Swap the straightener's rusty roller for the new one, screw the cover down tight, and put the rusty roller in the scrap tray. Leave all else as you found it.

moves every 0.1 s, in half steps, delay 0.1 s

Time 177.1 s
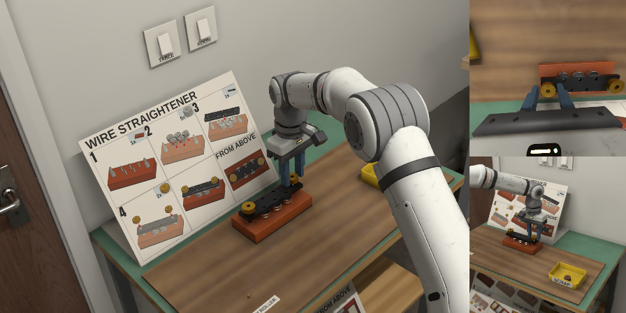C535 R516688488500600500433500426037e543600404

R500500500500390500500
R500500500502390498500
R500498498502390498500
R500498500500390500500
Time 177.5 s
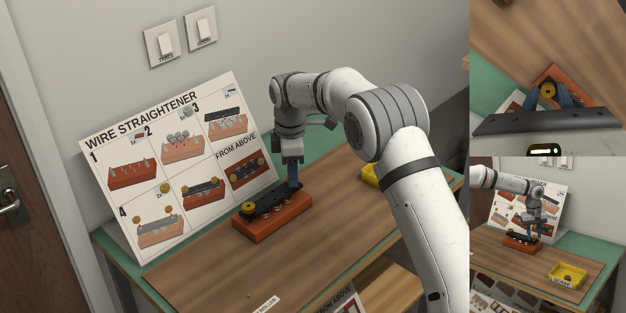C535 R516688488500600500507500400037e543600404

R500500500500390500500
R500500500500390500500
R500498500500390500500
R502498500500398500500
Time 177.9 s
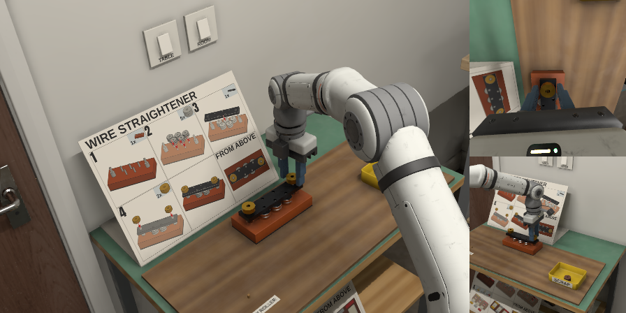C535 R516688488500600500577500436037e543600404

R502500500500436500500
R500500500500476500500
hold
hold
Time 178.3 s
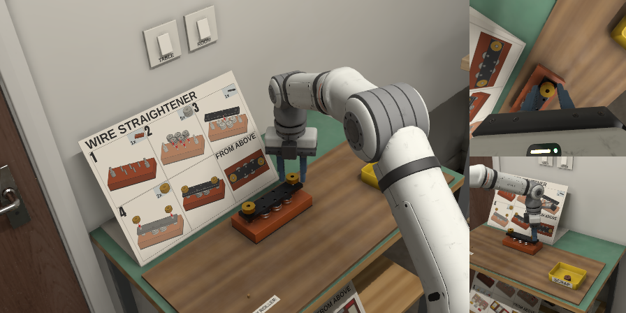C535 R516688488500600500598500480037e543600404

R500500500500500500485
hold
hold
hold
hold
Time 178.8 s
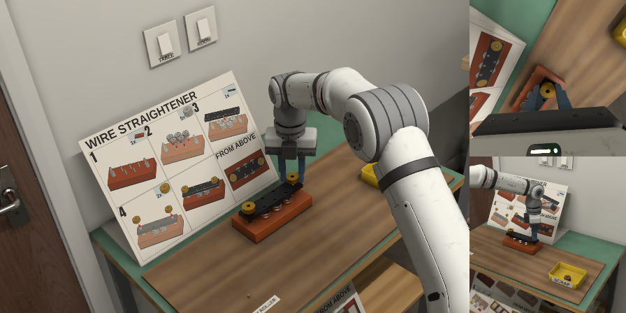C535 R516688489500600500598500480030e543600405

hold
R500498498500508500500
R500498498500544500490
R500498498500584500500
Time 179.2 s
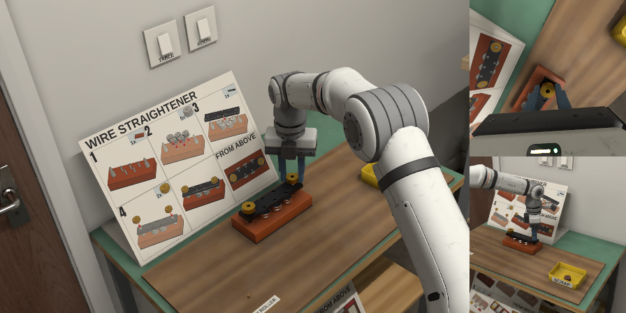C535 R516688488500600500597500475029e543600404

R500500498500606500500
R500500498500610500500
R500498500500610500500
R500498500500610500500
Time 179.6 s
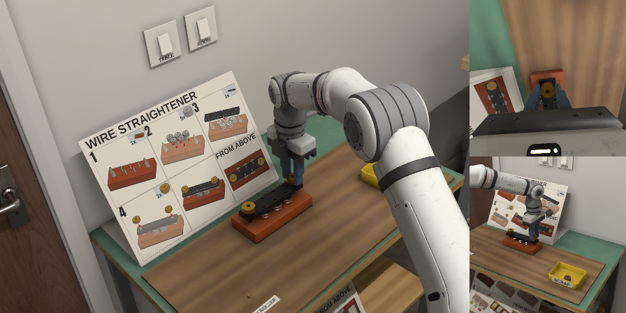C535 R516688488500600500553500415029e543600404

R500498500500610500500
R500498500500610500500
R500498500500610500500
R500498500500610502500
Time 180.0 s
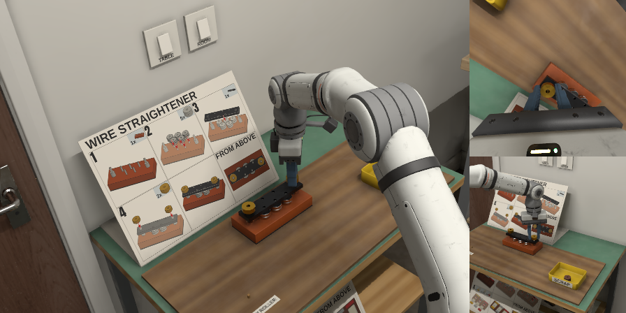C535 R516688488500600500475500403029e543600404

R500500500500610502500
R500500500500610500500
R500500502500610500500
R500500502500610502500
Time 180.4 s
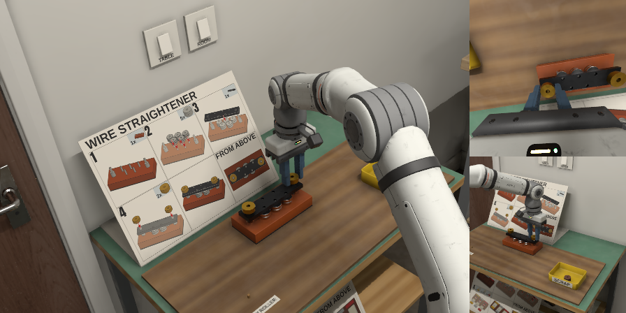C535 R516688488500600500413500451029e543600404

R500498502500610502500
R500498502500610500500
R500498502500610502500
R500498502500610502500
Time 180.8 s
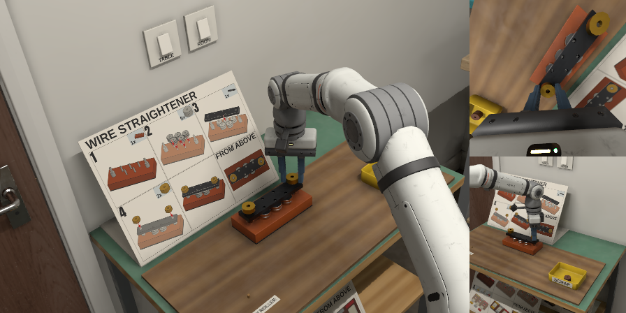C535 R516688488500600500404501528029e542600404

R502498502500610502500
R502500502500610502500
R502500502500610500500
R502500502500612500500
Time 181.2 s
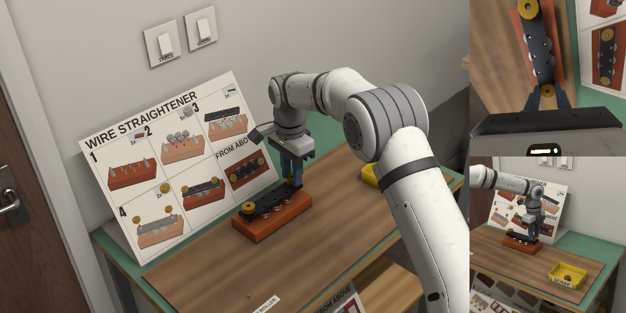C535 R516689488500600500454500589029e543600404

R502500502500610500500
R502500500500610500500
R502500500500610500500
R502498500500604500510
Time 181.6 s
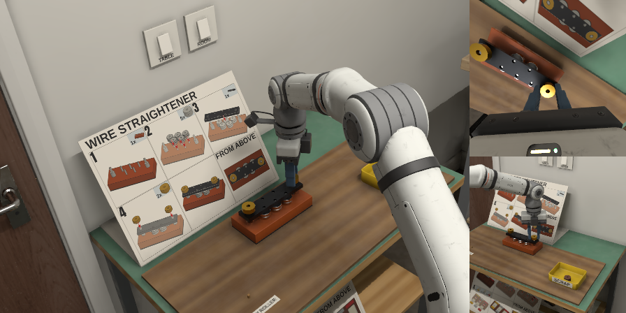C535 R516689488500600500533500595029e543600404

R502498500500566500508
hold
hold
R500500500500492500500
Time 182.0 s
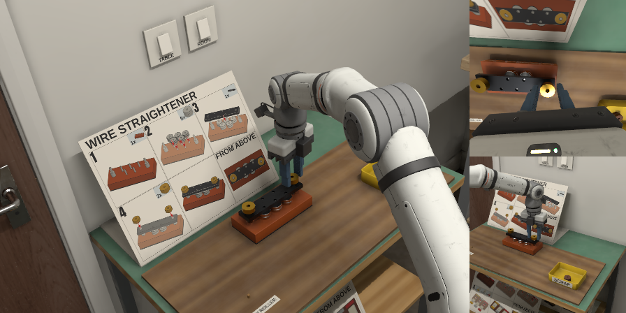C535 R516688488500600500566500575037e543600404

R500500500500456500500
R500500500500416500500
R500500500500394500500
R500500500500390500500
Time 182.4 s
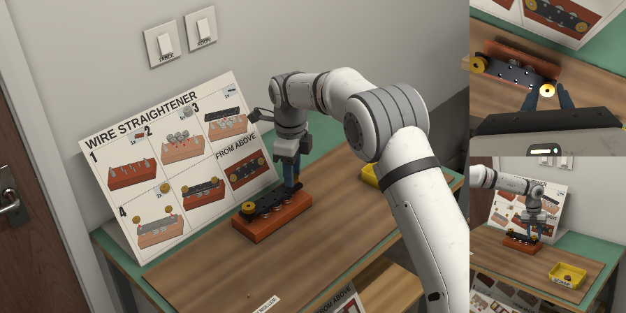C535 R516688488500600500531500595037e543600404

R500500498500390500500
R500500498500390500500
R500500500500390500500
R500500500500390500500
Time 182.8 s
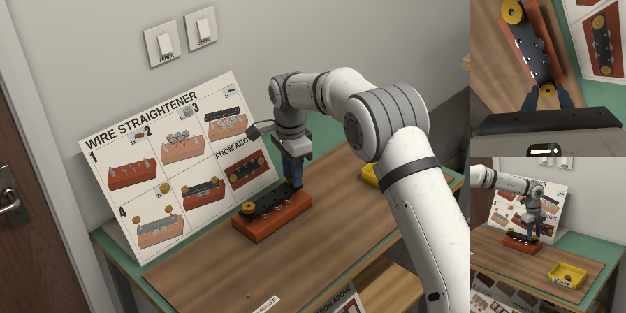C535 R516688488500600500453500588037e543600404

R500500500500390500500
R500498500502390500500
R500500500502390500500
R502500500500390500500
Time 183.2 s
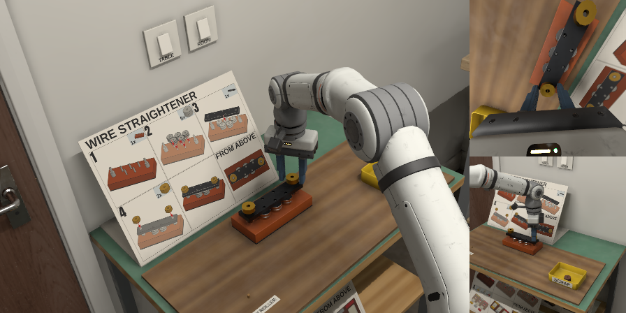C535 R516688488500600500404500527037e543600404

R500500500500390498500
R500498500500390498500
R500498498500390500500
R500500500500390500500
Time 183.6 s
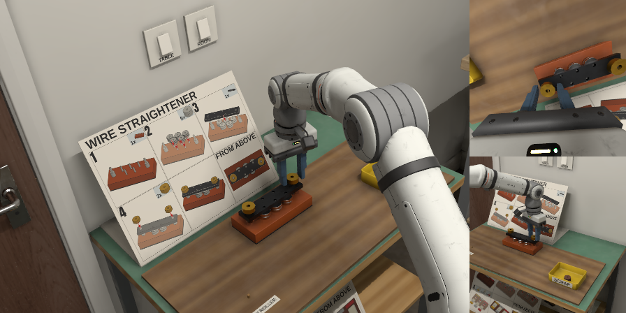C535 R516688488500600500414500449037e543600404

R502500500500390500500
R500500500500390500500
R500500500500392500500
R500500500502392500500
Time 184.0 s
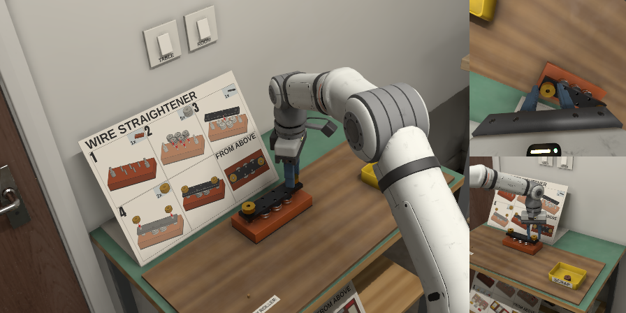C535 R516688488500600500478500403037e543600404

R500500500502390500500
R500498500500390500500
R500498500500390498500
R500500500502390500500
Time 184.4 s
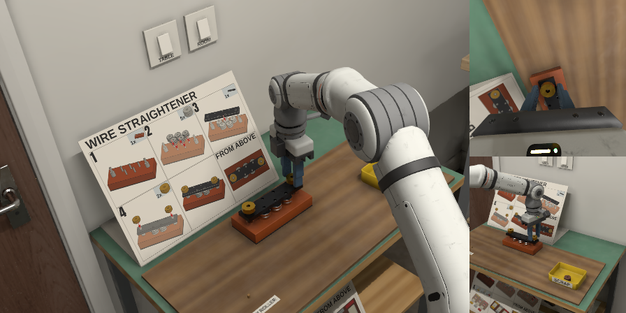C535 R516688488500600500554500416037e543600404

R500500500502390500500
R502500500500398500500
R500500500500434500500
hold
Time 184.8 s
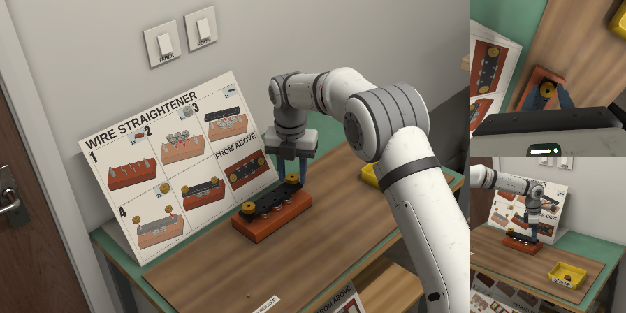C535 R516689488500600500597500476037e543600404

R500498500500496500500
hold
R500500500
R500500500500500500485
hold
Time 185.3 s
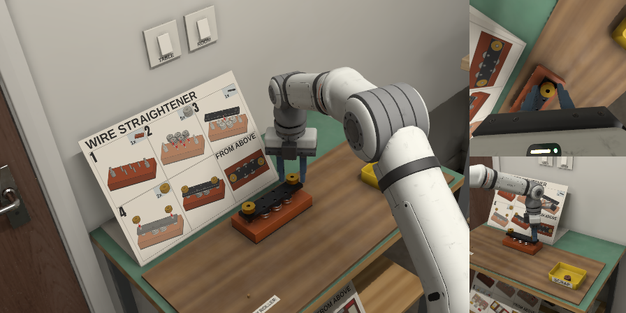C535 R516688488500600500598500481037e543600404

hold
hold
R500500498500508500500
R500500498500546500500
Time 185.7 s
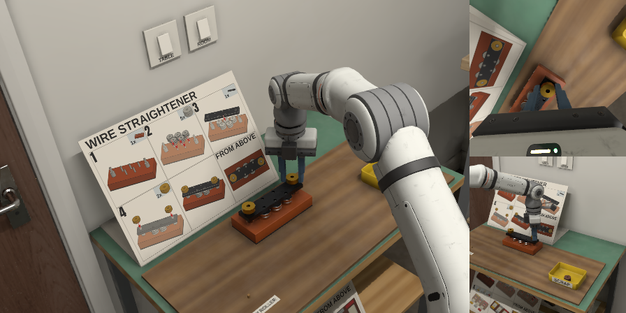C535 R516688488500600500598500481029e543600404

R500500498500586500500
R500500500500606500490
R500500500500610500500
R500500500500610500500
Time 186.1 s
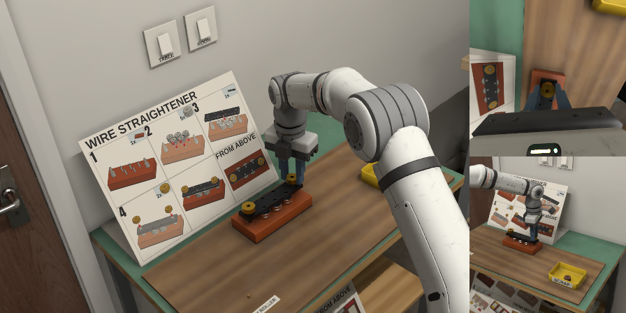C535 R516688488500600500576500435029e543600404

R500500500500610502500
R500500500500610502500
R500500500500610500500
R500500500500610500500
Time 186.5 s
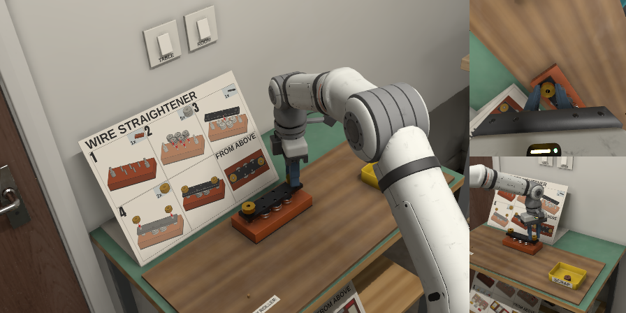C535 R516689488500600500505500400029e543600404

R500500500500610502500
R500500500500610502500
R500500500500610502500
R500500502500610500500
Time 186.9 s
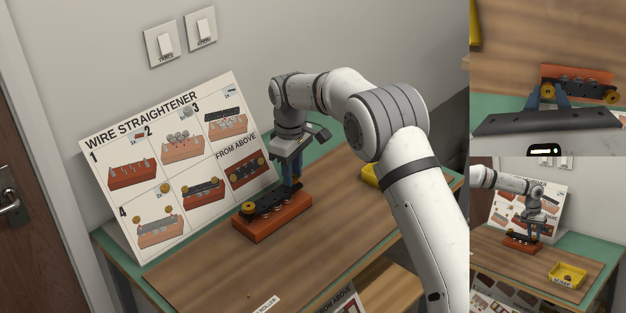C535 R516689488500600500432500427029e543600404

R500500502500610502500
R500500502500610502500
R500500502500610502500
R500500502500610502500
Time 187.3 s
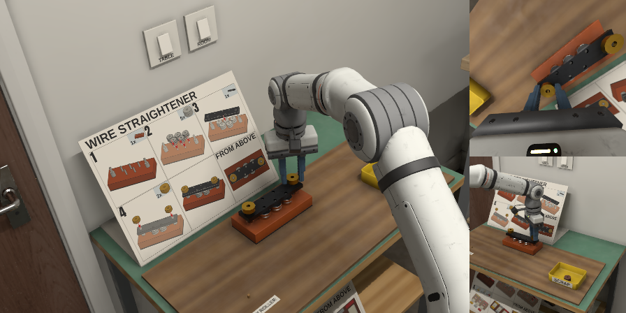C535 R516689488500600500400500499029e542600404

R500500502500610502500
R500500502500610502500
R502500502500610502500
R502500502500610502500
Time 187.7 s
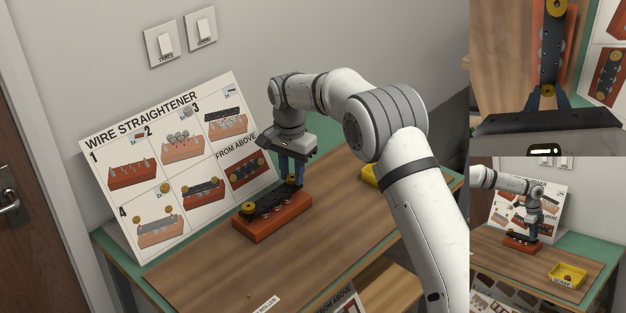C535 R516689488501600500430501571029e542600404

R502500502500610502500
R502500500500610500500
R502500500500610500500
R502500500500610500500
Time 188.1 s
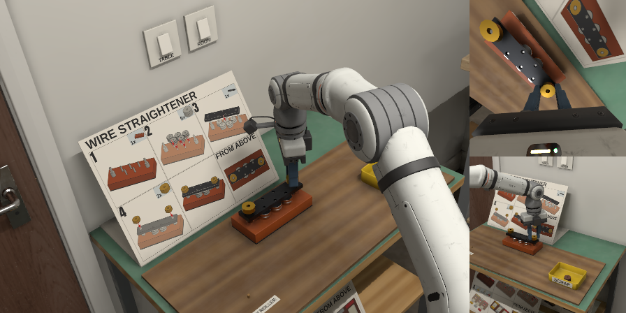C535 R516689488500600500503500600029e543600405

R502500500500604500510
R502500500500566500508
R502500500500524500500
hold
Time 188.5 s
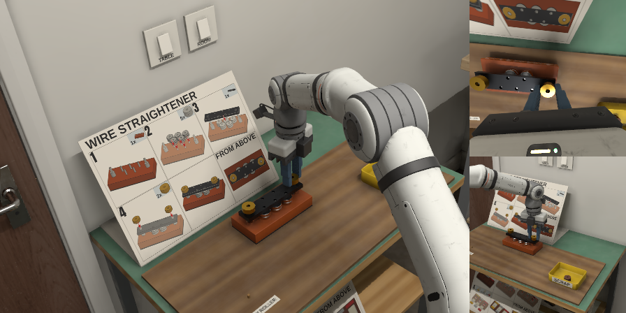C535 R516689488500600500565500576030e543600404

R500500500500492500500
R500500500500456500500
R500500500500416500500
R500498500500394500500
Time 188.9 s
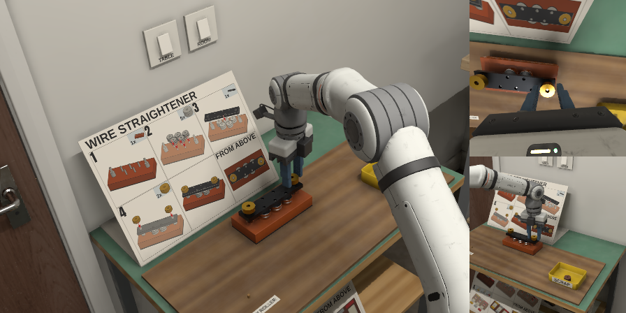C535 R516689488500600500556500583037e543600405

R500498500502390500500
R500500500502390500500
R500500498500390500500
R500500498500390498500
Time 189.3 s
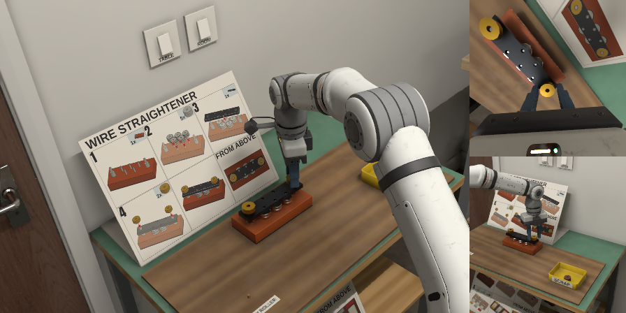C535 R516689488500600500481499598037e543600404

R500500500500390500500
R500498500500390500500
R500500500500390500500
R500500500500390500500
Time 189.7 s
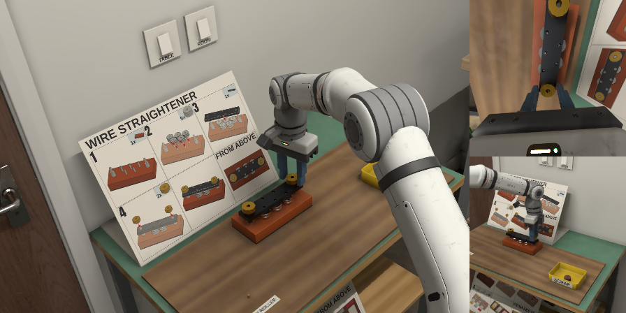C535 R516689488500600500416500554037e543600404

R500500500500390500500
R502500500502390498500
R500500500502390498500
R500498500500390500500
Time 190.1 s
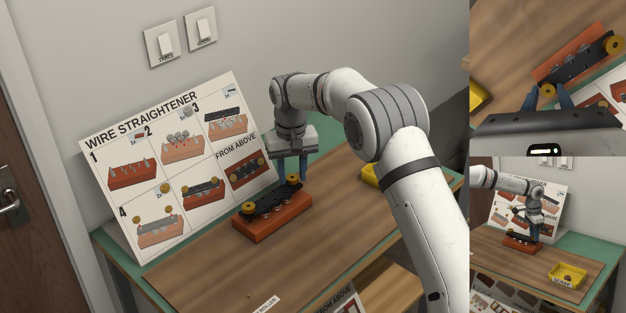C535 R516689488500600500403500477037e543600404

R500498500500390500500
R500500500500390500500
R500500500500390498500
R500500500500390498500
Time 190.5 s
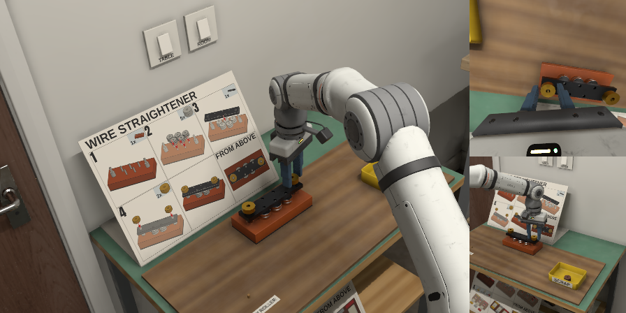C535 R516689488500600500450500414037e543600404

R500500500500390500500
R500498498500390500500
R500500500500392500500
R500500500502392500500
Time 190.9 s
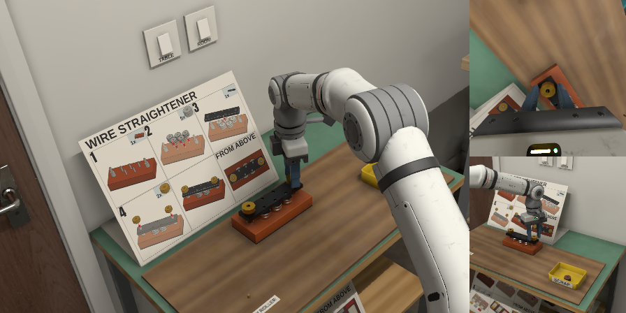C535 R516689488500600500528500404037e543600405

R500500500502390500500
R500498500500390500500
R500498500500398500500
R502500500500434500500
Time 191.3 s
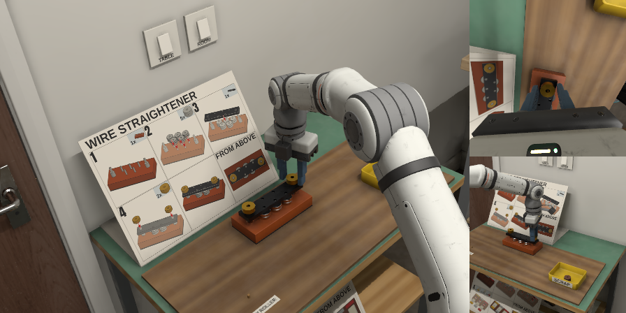C535 R516689488500600500588500453037e543600404

hold
R500500500500496500500
hold
R500500500500500500485
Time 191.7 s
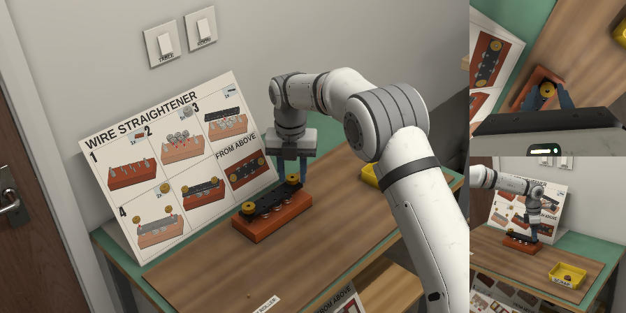C535 R516689488500600500598500481037e543600404

hold
hold
hold
R500500500500508500500
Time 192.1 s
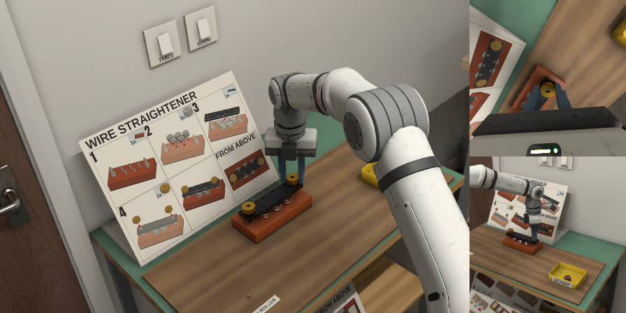C535 R516689488500600500598500481029e543600404

R500500500500544500500
R500500500500584500490
R500500500500604500500
R500500500500606500500
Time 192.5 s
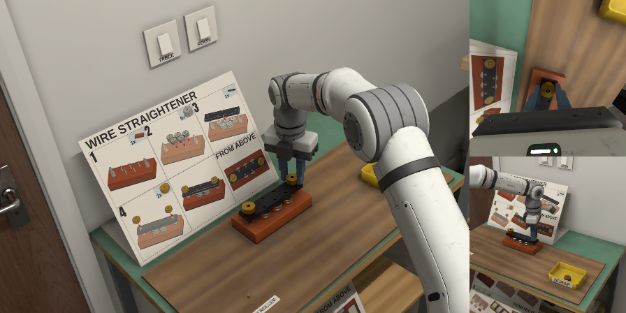C535 R516689488500600500582500443029e543600404

R500500500500606500500
R500500500500608502500
R500500500500608502500
R500500500500606502500
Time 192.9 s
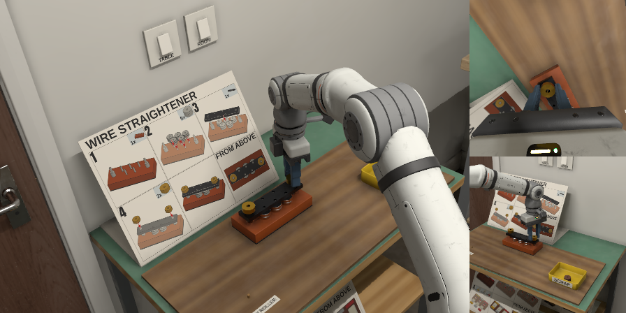C535 R516689488500600500518500402029e543600404

R500500500500606500500
R500500500500608500500
R500500500500608502500
R500500500500608502500
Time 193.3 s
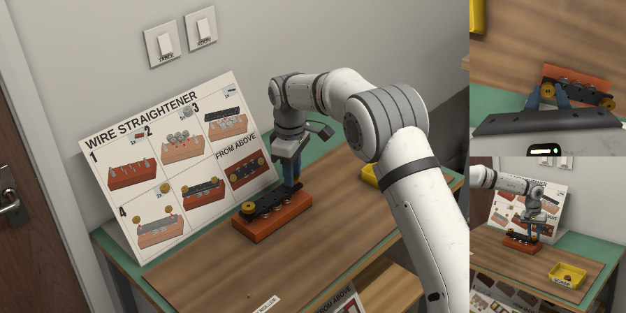C535 R516689488500600500443500418029e542600404

R500500500500608502500
R500500500498606500500
R500500500498606502500
R500500500500608502500
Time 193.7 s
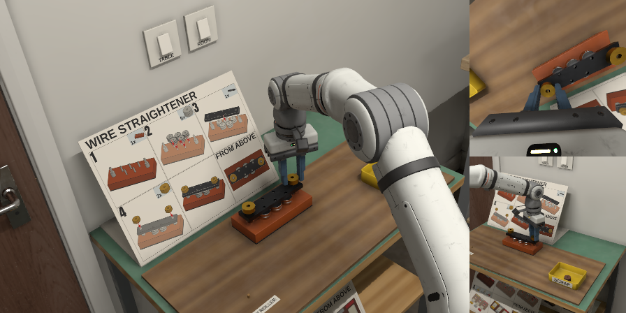C535 R516689488501600500402500482029e542600404

R500500500500608502500
R500500500500608502500
R500500500500606502500
R500500500500606502500
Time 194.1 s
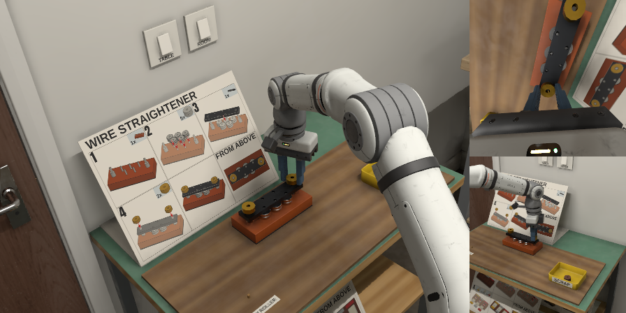C535 R516689488501600500418501557029e542600404

R500500500500608502500
R502500500500608502500
R502500500500608502500
R502500500500608500500
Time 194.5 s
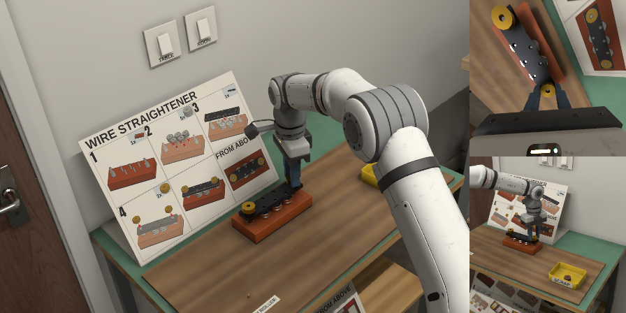C535 R516689488500600500482500598029e543600405

R502500500500606500500
R502500500500606500500
R502500500500608500500
R502500500500600500510
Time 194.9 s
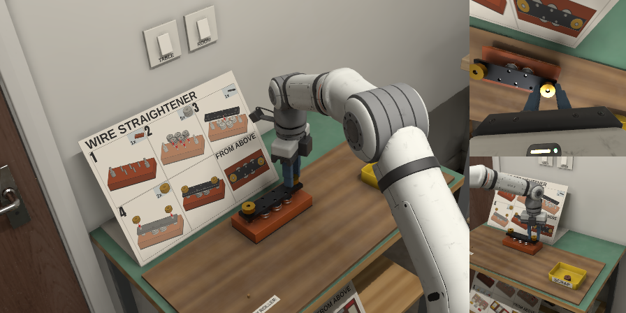C535 R516689488500600500557500582029e543600404

R502500500500564500508
hold
hold
R498498500500492500500
